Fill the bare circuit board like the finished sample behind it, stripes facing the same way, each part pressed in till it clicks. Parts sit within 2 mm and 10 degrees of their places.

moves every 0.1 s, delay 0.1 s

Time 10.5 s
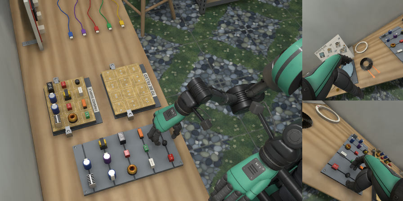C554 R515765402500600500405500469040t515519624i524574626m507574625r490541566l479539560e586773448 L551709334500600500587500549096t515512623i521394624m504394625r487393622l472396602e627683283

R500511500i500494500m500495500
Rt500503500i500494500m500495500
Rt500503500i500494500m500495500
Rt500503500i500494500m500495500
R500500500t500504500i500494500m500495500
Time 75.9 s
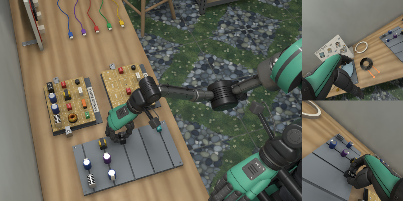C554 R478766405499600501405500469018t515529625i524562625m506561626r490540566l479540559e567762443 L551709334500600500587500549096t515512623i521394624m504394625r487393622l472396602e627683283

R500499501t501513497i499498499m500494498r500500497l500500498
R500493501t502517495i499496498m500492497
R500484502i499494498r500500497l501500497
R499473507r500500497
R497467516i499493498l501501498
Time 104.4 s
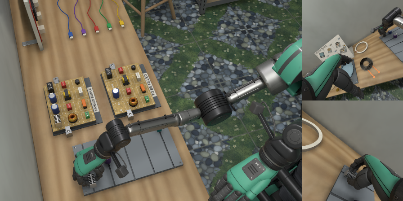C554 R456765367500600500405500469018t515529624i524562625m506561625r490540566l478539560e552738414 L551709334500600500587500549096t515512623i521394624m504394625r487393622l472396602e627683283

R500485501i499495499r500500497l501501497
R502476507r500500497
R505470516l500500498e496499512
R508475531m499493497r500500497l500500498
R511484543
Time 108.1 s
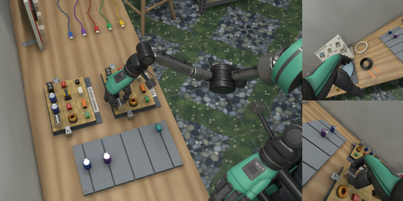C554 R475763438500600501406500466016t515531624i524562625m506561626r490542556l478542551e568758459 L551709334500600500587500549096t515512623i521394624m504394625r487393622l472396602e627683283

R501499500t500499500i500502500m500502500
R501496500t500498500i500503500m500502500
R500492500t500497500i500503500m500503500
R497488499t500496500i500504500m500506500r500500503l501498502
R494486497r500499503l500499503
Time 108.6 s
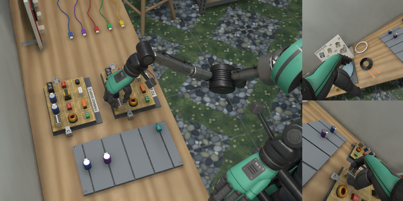C554 R475761438500600501406500466022t515527625i524565625m506564626r490542556l478542551e568758459 L551709334500600500587500549096t515512623i521394624m504394625r487393622l472396602e627683283

R490490495t500499500m500503499r500498507l501498506
R488498494r500499505l500499504
R492506497r500500504l500500502
R498512499r500500502l500500502
R501517501r500500502
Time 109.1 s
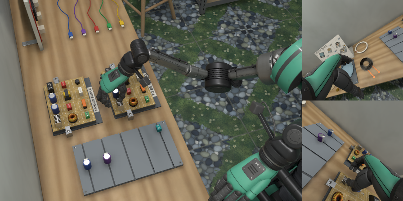C554 R471759436500600501406500466029t515525625i524568625m506569625r490540563l478540557e564754457 L551709334500600500587500549096t515512623i521394624m504394625r487393622l472396602e627683283

R502524501r500500502
R501525501l500500501
hold
Rt500495502
Rt500494502
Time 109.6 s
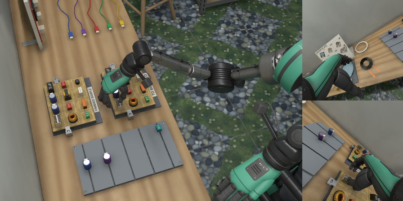C554 R472760437499600501406499466024t515529623i524568625m506569625r490540566l478540559e565755458 L553708333500600500587500549096t515512623i521394624m504394625r487393622l472396602e627683283

R498521499t500489502i500504500m500503500l501499501
R500507499500500500500t500482502i500509500m500509500
R500491498500500501500t500480502
R497483488t501478502i500505500
R493480475t501493500
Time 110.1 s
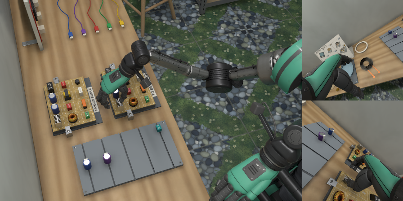C554 R472759436500600501406501466044t515517624i524576626m506576625r490540566l479539560e564755458 L551709333500600500587499549096t515512623i521394624m504394625r487393622l472396602e627683283

R489487462500501501500t500504500
R485495454t500507500
R482502450
R482504450
R483503450499501500500
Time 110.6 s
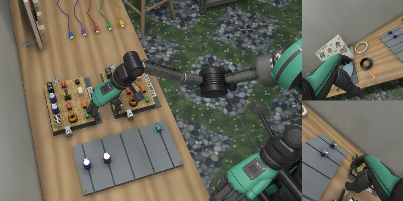C554 R465754417499600501405500467048t515515625i524577626m506578625r490540566l479539560e557749447 L551709334500600500587500549096t515512623i521394624m504394625r487393622l472396602e627683283

R483502450
R483503450
R483504452
R485505458
R488506467
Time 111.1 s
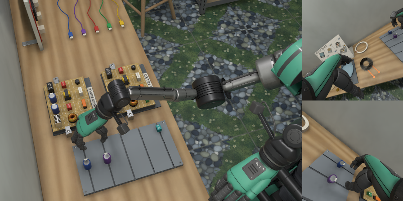C554 R456756391500600501405500468047t515515625i524577626m506578625r490540566l479539560e550741430 L551709334500600500587500549096t515512623i521394624m504394625r487393622l472396602e627683283

R493507479500501500500
R496507489
R499504496
hold
hold
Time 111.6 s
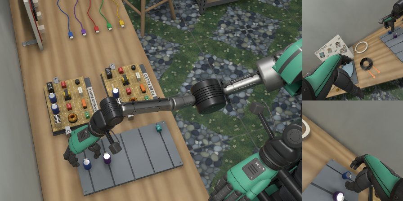C554 R452759381500600501405500469047t515515625i524577626m506578625r490540566l479539560e549735422 L551709334500600500587500549096t515512623i521394624m504394625r487393622l472396602e627683283

R500500500
hold
R500501500t500502500i500497500m500498500
R500508500t500505500i500495500m500495500
R500515500i500495500
R500515500t500505500i500494500m500495500
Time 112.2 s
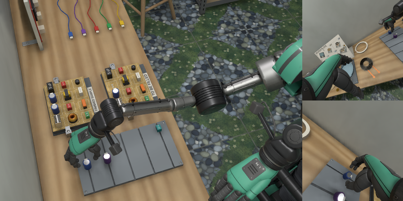C554 R452761381500600501405500469041t515518625i524573626m506574625r490540566l479539560e549736422 L551709334500600500587500549096t515512623i521394624m504394625r487393622l472396602e627683283

R500510501t500505500i500494500m500496500
Rt500505500i500494500m500496500
Rt500505500i500494500m500496501
R500499500t499506500i500494500m500496501
Rt499506500i500494500m500495500
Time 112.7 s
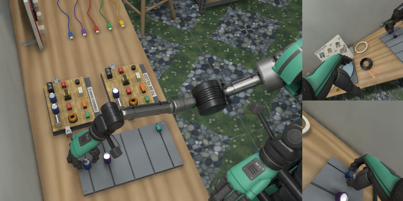C554 R452764381500600501405500469026t516526625i524564626m506568626r490540566l479539560e550737423 L551709334500600500587500549096t515512623i521394624m504394625r487393622l472396602e627683283

Rt500506500i500494500m500494500
Rt500501499i500499499m500494499
Rm500497499
Rt501509498i499494499l500500499
Rt501515496i499492498m500497498r500500497l500500498
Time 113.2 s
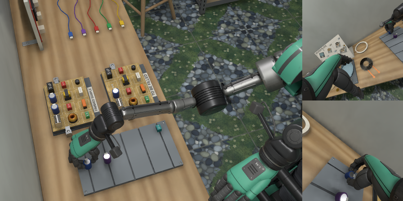C554 R452764381500600501405500469020t515527625i524562625m506562625r490540566l479539560e549737423 L551709334500600500587500549096t515512623i521394624m504394625r487393622l472396602e627683283

Rt501515497m500496498l501500497
Rt501513497m500495498r500500497
R500498500r500500497l501501497
R500493500t502512497
R501485501r500500497l500500498
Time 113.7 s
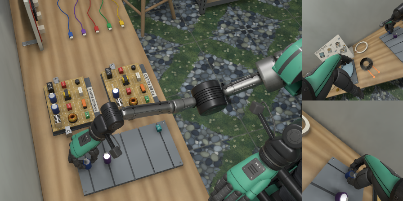C554 R452764381500600501405500469018t514529625i525561626m506563625r490540562l479539556e549737423 L551709334500600500587500549096t515512623i521394624m504394625r487393622l472396602e627683283

R502475508r500500497l500500498
R504469517
R506472532r499501497l500501498
R508480544
R509489552t503514496i498492498m500494498
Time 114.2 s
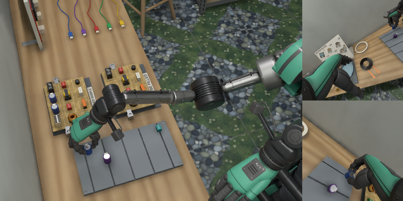C554 R454752390499600501405500469018t514529625i525561626m506563625r490541558l479540552e548736427 L551709333500600500587500549096t515512623i521394624m504394625r487393622l472396602e627683283

R510494553t503516496i498491498m500493498r500501499l500501499
R511496554t503517495i498490497m500493497
R511496554r500502499l500501499
R510496554
R510497553m499493497
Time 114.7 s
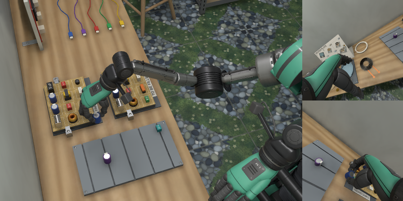C554 R459749418499600501405500469017t515530625i525560626m507563625r490543556l478541551e552743443 L551709334500600500587500549096t515512623i521394624m504394625r487393622l472396602e627683283

R510496553
R510496553
R510497553
R510500553
R509507550e511504519
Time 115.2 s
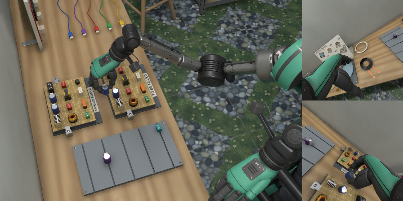C554 R465748446500600500405500469017t515530625i525560626m506563625r490543556l478542551e557745458 L551709334500600500587500549096t515512623i521394624m504394625r487393622l472396602e627683283

R508516544
R506524530
R503526517
R501521506
R500512502
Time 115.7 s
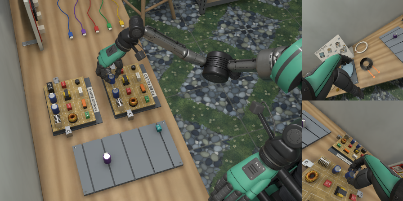C554 R468758462500600500405500469017t515530625i525560626m506563625r490543556l478542551e563749465 L551709334500600500587500549096t515512623i521394624m504394625r487393622l472396602e627683283

R500505500
hold
hold
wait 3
R501498500
hold
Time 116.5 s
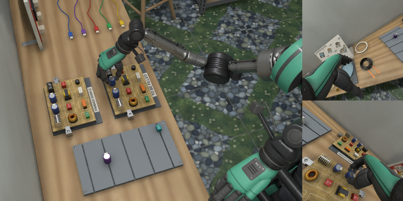C554 R468760462500600501405500469017t515530625i525560626m506563625r490543556l478542551e564750465 L551709334500600500587500549096t515512623i521394624m504394625r487393622l472396602e627683283

hold
hold
R500501499500505500500
R500502498500510500500
R500502498
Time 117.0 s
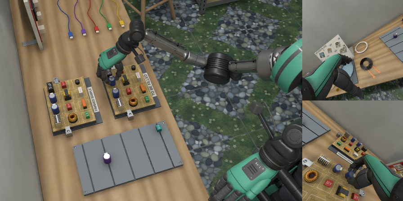C554 R468760462500600501404500473017t515530625i525560626m506563625r490543556l478542551e564750465 L551709334500600500587500549096t515512623i521394624m504394625r487393622l472396602e627683283

R500502499500503500500
R500504500
R501505500
R501503501
hold
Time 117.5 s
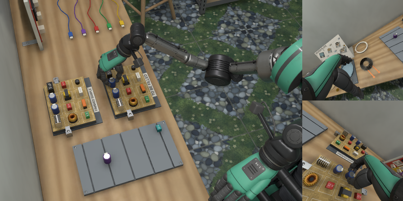C554 R468762462500600501402500478017t515530625i525560626m506563625r490543556l478542551e565752464 L551709334500600500587500549096t515512623i521394624m504394625r487393622l472396602e627683283

R500500500
hold
Rt502513497i498492498m500495499
Rt501504499i499497499m500498499
R500501500t500499500i500501500m500501500
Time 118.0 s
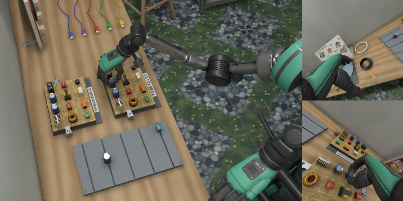C554 R468762462500600501402500478018t515529625i525561626m506563626r490543556l478542551e565752464 L551709334500600500587500549096t515512623i521394624m504394625r487393622l472396602e627683283

R500500500t500499500i500501500
R501498500t500499500i500502500m500502500
R501495500t500498500i500502500m500502500
R500492500t500495500i500507500m500506500r500499501l500499501
R497488499t501494500i499509500m500507500r500499502
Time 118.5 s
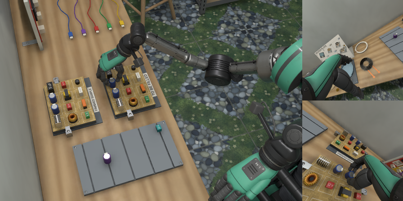C554 R468761462500600501402500478023t514526625i525564626m506566625r490543556l478542551e565752464 L551709334500600500587500549096t515512623i521394624m504394625r487393622l472396602e627683283

R493487498t501497500i499507499m500504500r500498506l501498505
R487491498i499503499r500499504l501499504
R485498497l501498504
R490506499r500498503l500500504
R497512500i500499500r500498503
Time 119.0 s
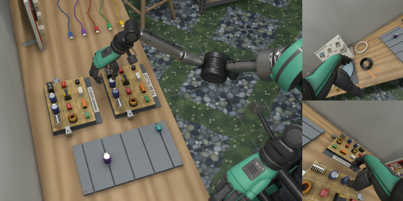C554 R463757461500600500402501478034t515522625i524571625m506571625r490541561l479539556e561747463 L551709334500600500587500549096t515512623i521394624m504394625r487393622l472396602e627683283

R501518500r500499503l500500502
R503523500
R501524501r500501501l501500501
R499524500r500501501
Rr500501501
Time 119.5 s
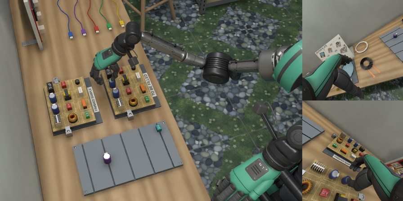C554 R463759461499600501402499478029t515526623i524570625m506571625r490540565l479539559e561748463 L553708333500600500587500549096t515512623i521394624m504394625r487393622l472396602e627683283

Rt500495501
R499521500t500491501i500504500m500503500
R501506500500500500500t501483501i500509500m500509500
R504490500500500501500t501475501i500514500m500514500
R514477500t501467500i500515500m500515500
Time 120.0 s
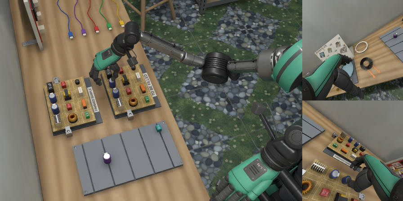C554 R463759461501600501402501478043t515520624i524577625m506577625r490540566l479539560e561748463 L552709333500600500587500549096t515512623i521394624m504394625r487393622l472396602e627683283

R525468500t500486500i500510500
R535465500t499500500
R538465500t500507501
R534470500
R528476500
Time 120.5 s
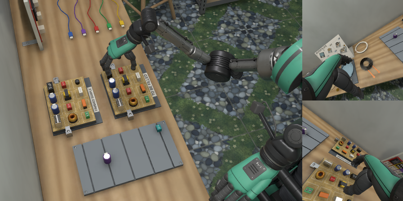C554 R478743461498600501402498479072t515503624i524589625m506589625r490540566l479539560e565750467 L552708334500600500587500549096t515512623i521394624m504394625r487393622l472396602e627683283

R521484500t500501500
R515492500
R508497500
R502499500500500499500
hold
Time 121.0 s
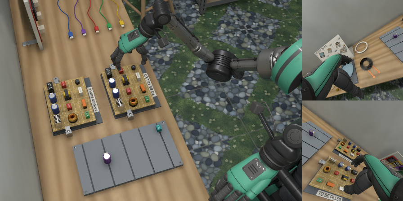C554 R486738461499600501402499478070t515504624i524589625m506590625r490540566l479539560e567751469 L551709334500600500587500549096t515512623i521394624m504394625r487393622l472396602e627683283

hold
R500502503500503500500t500503500i500498500m500497500
R500504506500507501500t500508500i500492500m500492500
R499509511500512501500t500512500i500488500m500488500
R498513516500515500500t500511500i500488500m500488500e506509497
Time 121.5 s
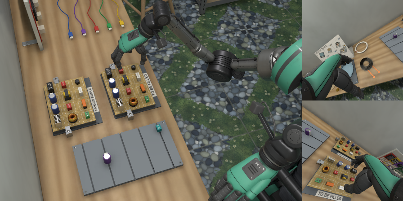C554 R486739463499600501401499485060t515509625i524584626m506584626r490540566l479539560e567751469 L551709334500600500587500549096t515512623i521394624m504394625r487393622l472396602e627683283

R498516519500516499500t500510500i500488500m500488500
R498517521500516500500t500509500i500489500m500489500
R497518521500516500500t499509500i500494500m500494500
R497518521501516500500t500500499
R497518521501517500500t500505499i500495499m500496499r500500499l500500499
